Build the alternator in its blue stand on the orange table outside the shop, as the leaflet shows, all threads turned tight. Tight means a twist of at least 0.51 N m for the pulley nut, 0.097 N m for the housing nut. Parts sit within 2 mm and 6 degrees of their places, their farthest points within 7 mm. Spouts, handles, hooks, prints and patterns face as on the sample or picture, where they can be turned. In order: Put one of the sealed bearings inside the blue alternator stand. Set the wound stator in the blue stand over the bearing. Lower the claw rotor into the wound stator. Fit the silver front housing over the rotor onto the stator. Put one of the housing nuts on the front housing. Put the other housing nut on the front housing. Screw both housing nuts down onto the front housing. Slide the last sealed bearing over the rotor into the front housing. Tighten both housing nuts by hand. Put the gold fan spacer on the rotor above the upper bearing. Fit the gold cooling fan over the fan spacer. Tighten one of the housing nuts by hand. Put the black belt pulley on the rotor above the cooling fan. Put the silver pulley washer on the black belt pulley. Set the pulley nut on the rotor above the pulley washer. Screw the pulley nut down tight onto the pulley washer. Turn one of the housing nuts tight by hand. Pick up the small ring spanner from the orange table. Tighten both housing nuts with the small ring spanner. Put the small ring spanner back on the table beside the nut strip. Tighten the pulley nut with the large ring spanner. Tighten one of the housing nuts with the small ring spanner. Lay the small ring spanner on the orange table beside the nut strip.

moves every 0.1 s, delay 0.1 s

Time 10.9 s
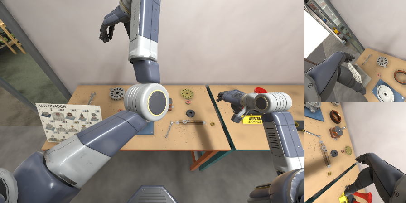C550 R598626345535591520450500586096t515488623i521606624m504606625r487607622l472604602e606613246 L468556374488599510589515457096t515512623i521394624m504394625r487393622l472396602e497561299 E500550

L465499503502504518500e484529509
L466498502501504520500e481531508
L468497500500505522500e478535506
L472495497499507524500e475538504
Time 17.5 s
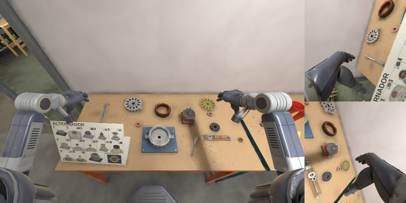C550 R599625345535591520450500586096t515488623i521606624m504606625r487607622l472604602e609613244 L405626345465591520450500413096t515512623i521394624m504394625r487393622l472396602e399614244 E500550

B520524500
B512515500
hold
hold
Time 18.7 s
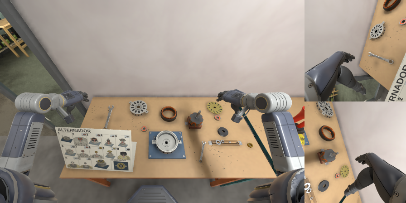C550 R598625345535591520450500586096t515488623i521606624m504606625r487607622l472604602e607613246 L404626345465591520450500413096t515512623i521394624m504394625r487393622l472396602e397614246 E500550

hold
Rr500497501
Ri501500500m501500500r500476499l501488505
Ri502500500m502500500r501442481l504457504
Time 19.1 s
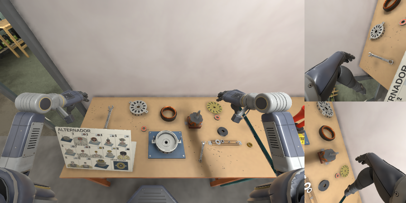C550 R598626345535591520450500586096t515488623i521606624m504606625r488604622l472604603e606613246 L404626345465591520450500413096t515512623i521394624m504394625r487393622l472396602e396614246 E500550

Ri502500500r502442455l507438480
Rr502465452l505453456
Rr501491470l502481458
Rl501499480
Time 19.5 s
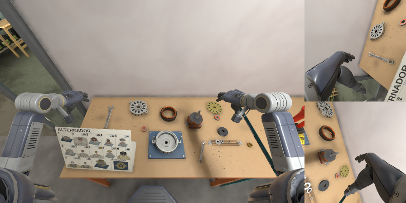C550 R598626345535591520450500586096t515488623i523606624m506606625r489540575l478538573e606613246 L404626345465591520450500413096t515512623i521394624m504394625r487393622l472396602e396614246 E500550

Rl500501493
R496501500t500505501i500491501m500494500r501501495l501501496
R485507500499498501500t500512501i500485501m500488500
R473514501498496502500t500512501i501487500m500488500
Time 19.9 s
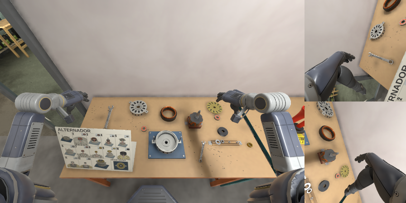C550 R597626346535591520450500586094t515491624i523599625m506602625r490540567l479539560e606613246 L404626345465591520450500413096t515512623i521394624m504394625r487393622l472396602e396614246 E500550

R462520502497495503500t500513500i501489500m500488500
R455524502497495503500t500511500i500495500m500489500
R452525503497494504500t500505500i500496500m500495500e488509510
R452525503497494504500i500499500
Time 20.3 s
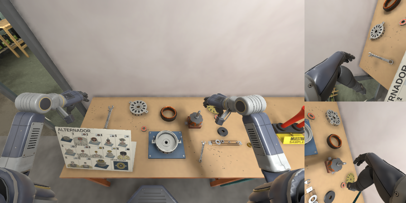C550 R580636347530594518443502582064t515507624i524586625m506587625r491540566l479539559e601617249 L404626345465591520450500413096t515512623i521394624m504394625r487393622l472396602e396614246 E500550

R454525503496494504500t500510500i500494500m500496500r499500499l500500499
R454525502496493504500t500501500i500499500m500499500r499500500l500500501
R453525502497494504500t499500500m501499500l500500501
R453525503497494504500t500497500
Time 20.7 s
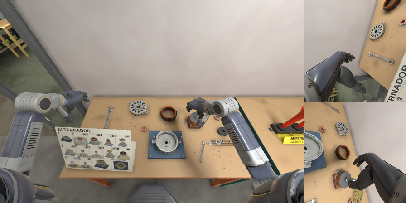C550 R559647348522596515435503576057t515511625i524583625m506585625r490540566l479539559e596620254 L404626345465591520450500413096t515512623i521394624m504394625r487393622l472396602e396614246 E500550

R453525503497494504500e489502517
R454525503497494503500
R454525503497494504500
R453525503497494504500
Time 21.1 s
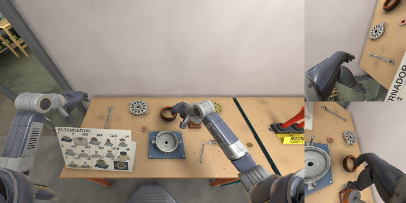C550 R538658350517598512429504570060t515510625i524584625m507585625r490540566l479539560e591622261 L404626345465591520450500413096t515512623i521394624m504394625r487393622l472396602e397614246 E500550

R453525503497494504500
R453525503497494504500
R454524503497494504500
R454524503497494504500e482494527
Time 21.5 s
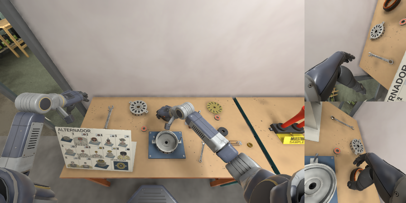C550 R517670351510599507422503563060t515510625i524584625m507585625r490540566l479539560e583622271 L404626345465591520450500413096t515512623i521394624m504394625r487393622l472396602e397614246 E500550

R454524503497493505500e480492528
R454525503497493505500e475492527
R455525504497494505500e470491526
R460525503497494504500
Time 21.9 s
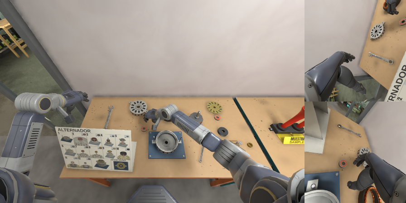C550 R497681352504600502416502555060t515510625i524584625m507585625r490540566l479539560e574619283 L404626345465591520450500413096t515512623i521394624m504394625r487393622l472396602e397614246 E500550

R473522502499496503500
R487516501500498502500
R496508500
hold
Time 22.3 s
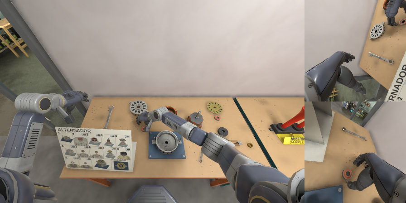C550 R486690353501600500413501550060t515509625i524584625m507585625r490540566l479539560e563617289 L405626345465591520450500413096t515512623i521394624m504394625r487393622l472396602e397614246 E500550

hold
hold
hold
hold
R502500499
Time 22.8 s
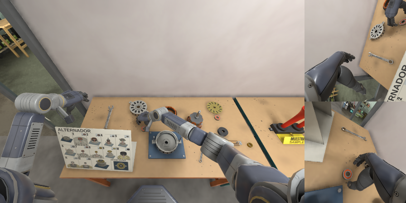C550 R486690353500600500413500550060t515509625i524584625m507585625r490540566l479539560e562617289 L404626345465591520450500413096t515512623i521394624m504394625r487393622l472396602e397614246 E500550

hold
hold
hold
R501508497500500501500 L501499499
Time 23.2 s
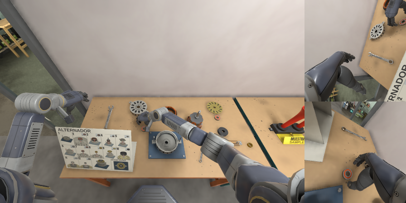C550 R486690353500600500413500550060t515509625i524584625m507585625r490540566l479539560e562617289 L404626345465591520450500413096t515512623i521394624m504394625r487393622l472396602e397614246 E500550

R501516496
R501519496
R500516498
R500512499
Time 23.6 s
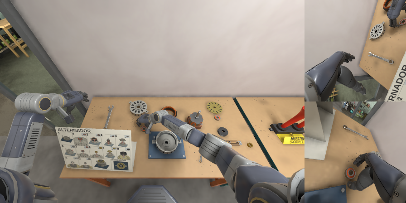C550 R486696353500600500413500550060t515510625i524584625m507585625r490540566l479539560e560618289 L404626345465591520450500413096t515512623i521394624m504394625r487393622l472396602e397614246 E500550

R502512497
R503513496t500504500
Rt500505500
R504512496t500506501
